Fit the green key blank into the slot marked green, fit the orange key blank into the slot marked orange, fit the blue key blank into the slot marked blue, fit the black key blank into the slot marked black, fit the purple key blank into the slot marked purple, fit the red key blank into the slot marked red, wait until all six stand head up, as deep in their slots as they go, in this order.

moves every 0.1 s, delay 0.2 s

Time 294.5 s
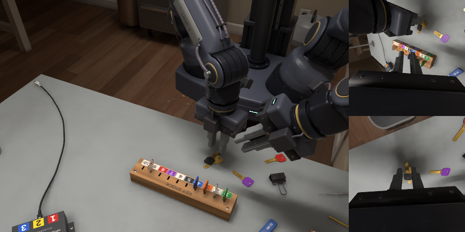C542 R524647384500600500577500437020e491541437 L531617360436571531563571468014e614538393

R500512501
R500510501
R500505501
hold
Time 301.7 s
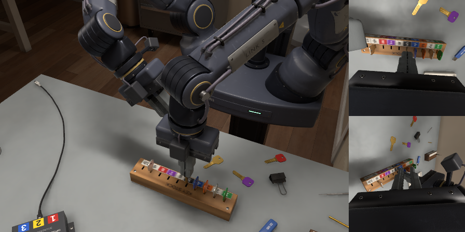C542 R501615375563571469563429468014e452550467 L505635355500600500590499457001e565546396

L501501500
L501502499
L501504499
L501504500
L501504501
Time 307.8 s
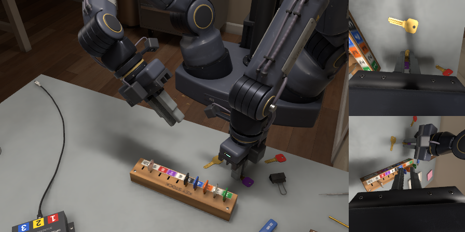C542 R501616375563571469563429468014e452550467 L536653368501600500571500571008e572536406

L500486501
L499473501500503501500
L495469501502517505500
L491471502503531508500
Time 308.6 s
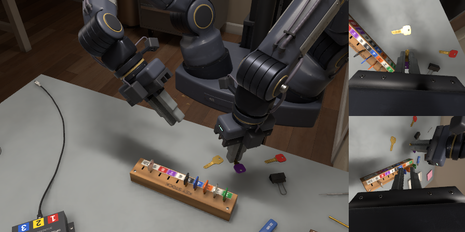C542 R501615375563571469563429468014e452550467 L531638368488599506595509530007e585532405

L487493502495542516500
L486492502493542517500
L486492502492540517500
L486492502490540518500
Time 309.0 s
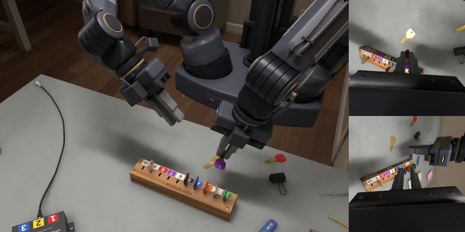C542 R501615375563571469563429468014e452550467 L525635369472595513589531467007e594534398

L486492502488540519500
L487492503487538519500
L487492503485538520500
L487492502484537522500
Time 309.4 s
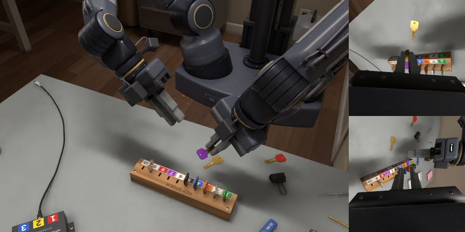C542 R501615375563571469563429468014e452550467 L519632370459589520551541424007e601538391

L487491502482535522500
L487491502481532522500
L489492502483528520500
L491494501486522516500
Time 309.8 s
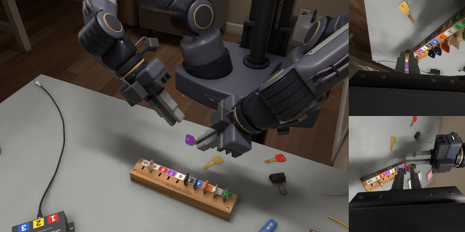C542 R501615375563571469563429468014e452550467 L512628371443578527484522404007e608545383

L495496501492512509500
hold
hold
L501500501
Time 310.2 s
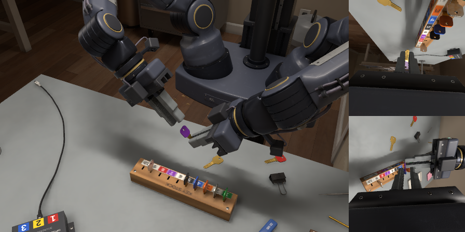C542 R501615375563571469563429468014e452550467 L509626371436570531456500410007e613552377

R501500500
R505506499
R510513497
R512516496
R510513496500500500486
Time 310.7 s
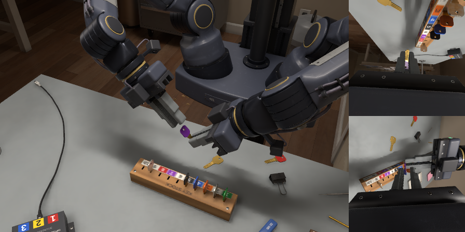C542 R502617374563571469563429468014e452551466 L509626371436571531457500410007e613552377

R506508498
R503503500
hold
hold
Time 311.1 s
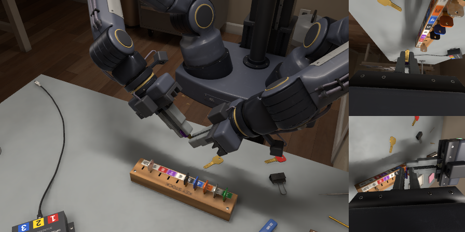C542 R505623372564571469563429468003e451553462 L509627371436571531457500410007e613552377

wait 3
L501500501499500500515
R500500500501500502500 L502499501499500499500
R497501496504500508500 L511494499500499497500
R492502491507500516500 L523491498500497493500
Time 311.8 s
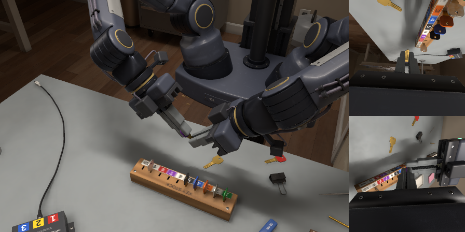C542 R506623372564571469563429468001e451553462 L509627371436571531457500410007e613552377

R491501487510500522500 L536501502501490485500
R489500485512500525500 L545512508502484476500
R487500485512500527500 L548518511502481473500
R486501485512500527500 L548519511500479473500
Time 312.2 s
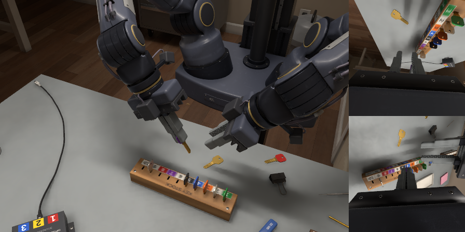C542 R502623368543588479579452461001e460548455 L521627371446580525467508406022e616545384

R487506485512500525500 L551519511497477473500
R489514488510500522500 L550519511496477473500
R493520493506500514500 L547523511494477475500
R497521498e503510487 L541527510493480479500
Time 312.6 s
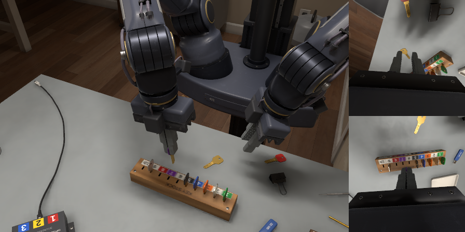C542 R496625361508600497589491456001e474547439 L542635375476596511504512401022e613534398

R499514501500500501500e497507494 L528527507495487487500
L512522504498494494500
L505513502
hold
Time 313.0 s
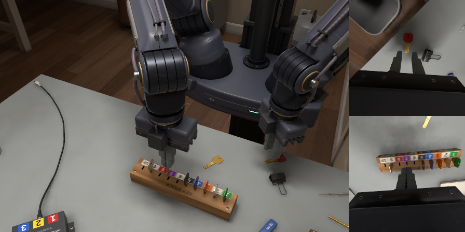C542 R495632360500600500590500456001e477551433 L556645378498600501529501404022e608532402

hold
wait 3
L499499501
R499499501
hold
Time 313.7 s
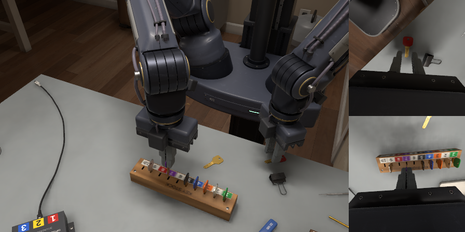C542 R495632360500600500590500456001e477550433 L557648378500600500531500405022e606532400

L500500500
hold
hold
R501502501
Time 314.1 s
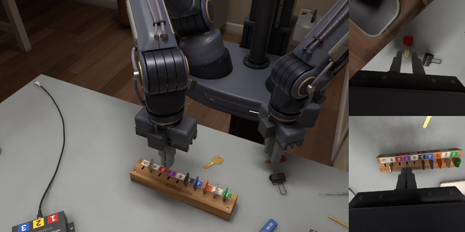C542 R495632360500600500590500456001e477550433 L557648378500600500531500405022e606532400

R501504501
R501505501
R500505501
R500505501
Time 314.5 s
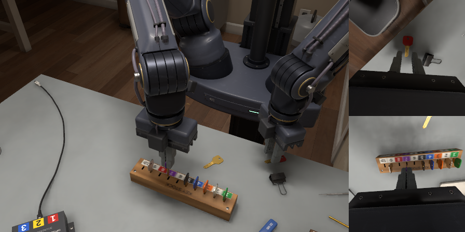C542 R495633360500600500590500456001e477551432 L557648378500600500531500405022e606532400

R500505501
R501505501
R501505501
R500504501
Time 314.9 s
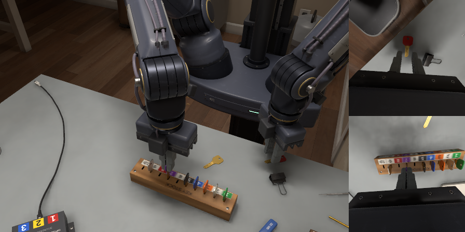C542 R495636360500600500590500456001e477552432 L557648378500600500531500405022e606532400

R500504501
R500504501
R500505501
R500505501
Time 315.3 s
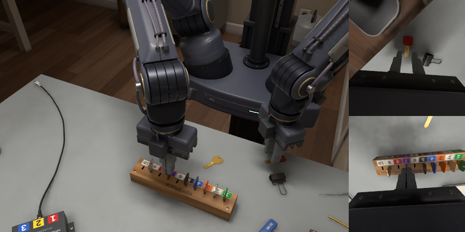C542 R495638360500600500590500456001e477552431 L557648378500600500531500405022e606532400

R500504501
R500504501
R500504501
R500503501
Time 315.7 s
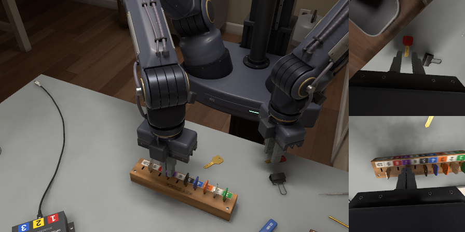C542 R495640360500600500590500456001e477553430 L557648378500600500531500405022e606532400

hold
hold
R500498501500500500514 L500505501
R500493501500500500513 L500509501
R500493501 L500509501
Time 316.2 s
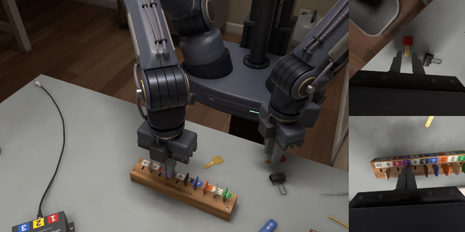C542 R495641360500600500590500456001e477553430 L557648378500600500531500405022e606532400

L500507502499500500478
L500505501
hold
hold
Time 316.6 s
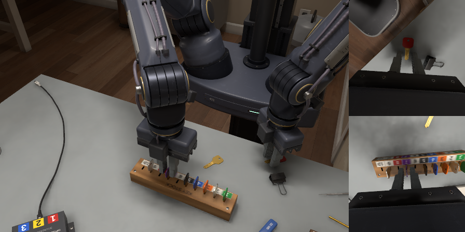C542 R495639360500600500590500456014e477553431 L557652378500600500531500405022e603534398

hold
hold
hold
R501488501 L501487501
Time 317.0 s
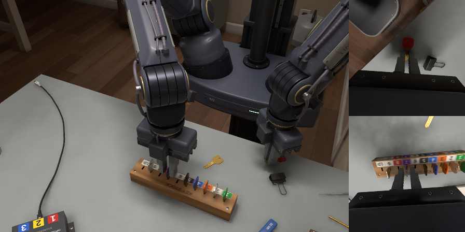C542 R495639360500600500590500456014e477553431 L557653378500600500531500405008e603534398

R502477501 L499474500501497501500
R508469505497500495500 L493468499503485504500
R514468510494500488500 L487470498506471507500
R520473514491500482500 L483476497508462510500
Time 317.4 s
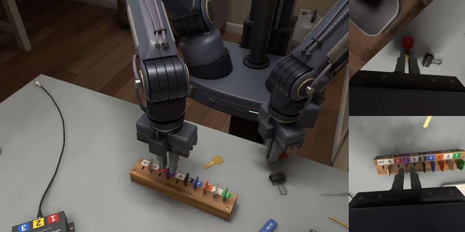C542 R495635360500600500590500456014e477551432 L557647378500600500532500405007e606532401

R525482516490500478500 L482486496510460510500
R528486517489500476500e473497532 L482491495513459509500
R527486516489500477500e474501530 L482492496515461508500
R527485517489500476500 L481492496517460508500
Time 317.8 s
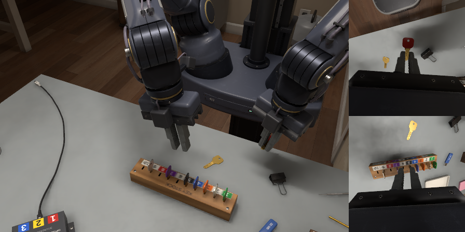C542 R504624365524596488586473457014e471545445 L550637376485599508574517435007e611530404

R526485516490500478500 L482492496518461507500
R520487513492500482500 L482491495520462505500
R513491509494500487500 L483491495522463504500
R507496505497500493500 L483491495524464504500
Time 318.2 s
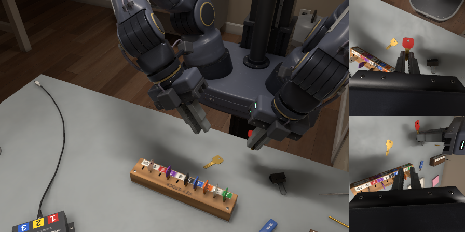C542 R515618371554580473571439465014e461546458 L542634374466593518594535495007e610532402

R503498503 L482490496525464503500
L482490496527466502500
L483491496527468502500
L486492495525473501500
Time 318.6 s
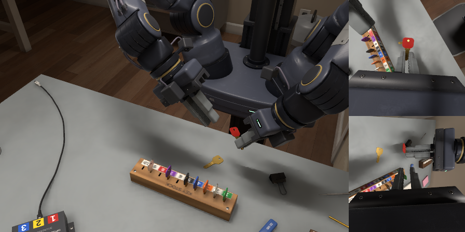C542 R519615374563571469563430468014e457547462 L534630372450583526577529557007e609533399

L490493498519481501500
L494496499511489501500
hold
hold
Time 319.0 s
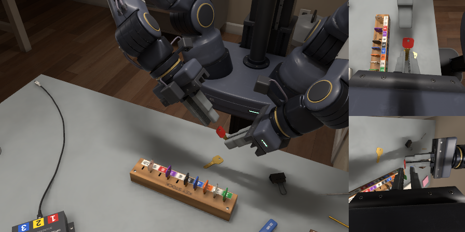C542 R519615374563571469563430468014e457547462 L528627370438571531547503588007e607535395

hold
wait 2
L501499502
hold
hold
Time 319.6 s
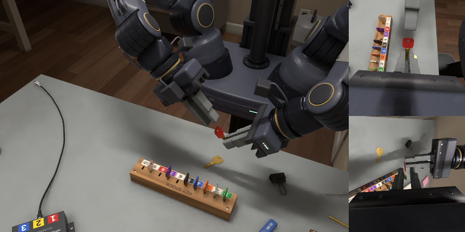C542 R519615374563571469563430468014e457547462 L527627370436570532544500590007e607536395

hold
R506507499
R511514497
R512515496
R510513496499500500486
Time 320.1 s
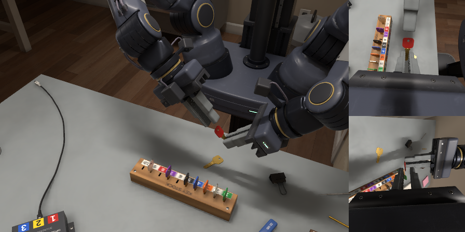C542 R519616374563571469563430468014e457548461 L527627370436570532544500590007e607536395

R506508498 L501499501
R502503500500500500500
R501500501
hold
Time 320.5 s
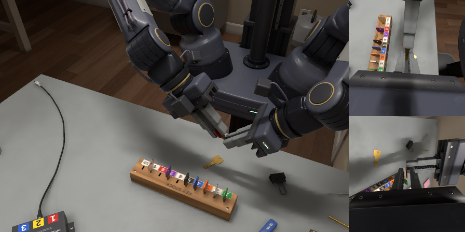C542 R524622372563571469563429469014e457550456 L527627370436570532544500590007e607536395

hold
hold
hold
hold
L500499501500499499514
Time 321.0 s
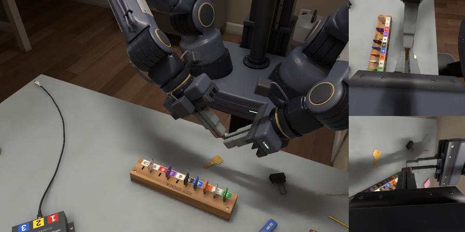C542 R524622372563571469563429468001e457550456 L527627370436570532545500590007e607536395

R499500501500500501500 L501498500499499499511
R493500499502500505500 L507493497499500499500
R483502496505500511500 L515486494499500498500
R471503492508500517500 L525476489497499493500
R467501491510500521500 L529472487494500488540
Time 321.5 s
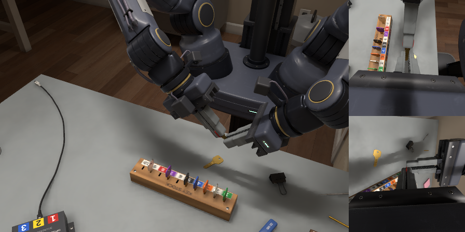C542 R524622372563571469564430469001e458549455 L527626370437571531544500590007e607535396

R463500490511500523500 L530472487493500485540
R462500489511500524500 L528474488493500485540
R461501489511500525500 L522479490494500488533
R462502490511501524500 L515486493496500492500
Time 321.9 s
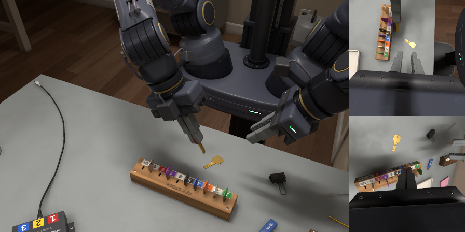C542 R509623367539590482581457460001e467545450 L540615364448582525544500590027e612530405

R469508492509501519500 L507493497
R478516495506500514500 L502498500500500498500
R488520498503500508500e502510485
R496518500501500503500
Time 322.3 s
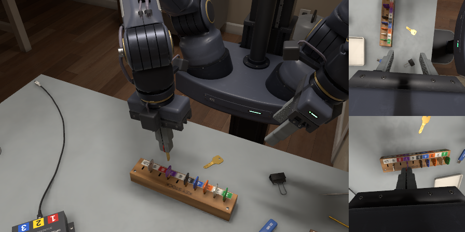C542 R493625363507600497589492456001e475546439 L546609360459589520544500590060e613529409

R499511501500500501500
hold
hold
hold
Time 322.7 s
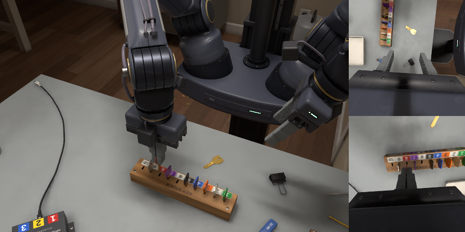C542 R490632362500600500590500456001e475549435 L546609360460589520544500590060e613529409

R500501501
R500503502
R500505502
R501505501
R501505501
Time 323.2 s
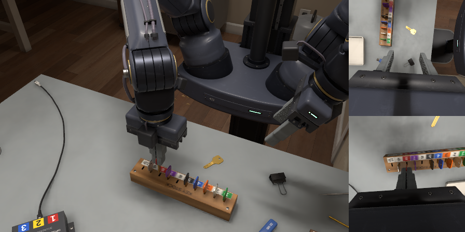C542 R490633362500600500590500456001e475549435 L546609360460589520544500590060e613529409

R500505501
R500505501
R500504501
R500504501
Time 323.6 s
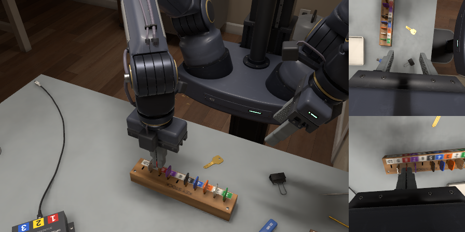C542 R490636362500600500590500456001e475550434 L546609360460589520544500590060e613529409

R500505501
R500504501
R500504501
R500504501
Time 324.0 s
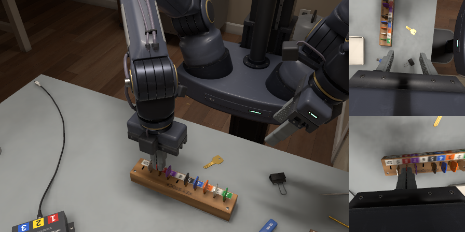C542 R490638362500600500590500456001e475551434 L546609360460589520544500590060e613529409

R500505501
R500505501
R500505501
R500503501
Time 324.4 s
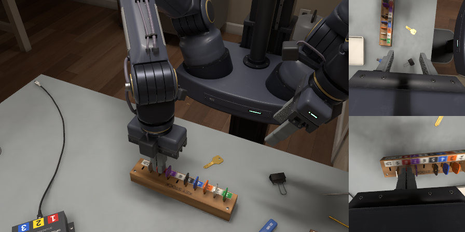C542 R490640362500600500590500456001e475551433 L546609360460589520544500590060e613529409

hold
hold
R500499501 L500499501
hold
hold
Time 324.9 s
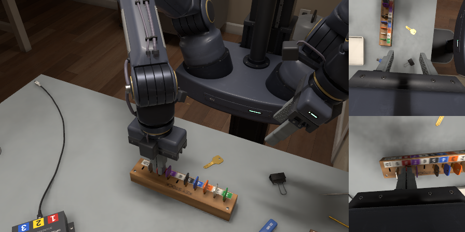C542 R490641362500600500590500456001e475552433 L547609360460589520544500590060e613529409

hold
R500500501500500500514
R500500501500500500513
hold
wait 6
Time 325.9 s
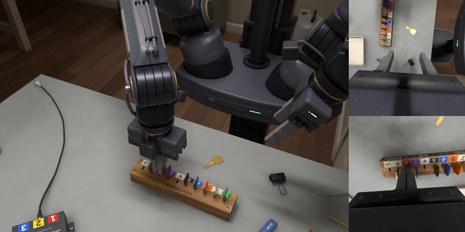C542 R490641362500600500590500456001e475552433 L546609361460589520544500590060e613529409

hold
R500496501
R501486501
R500474504
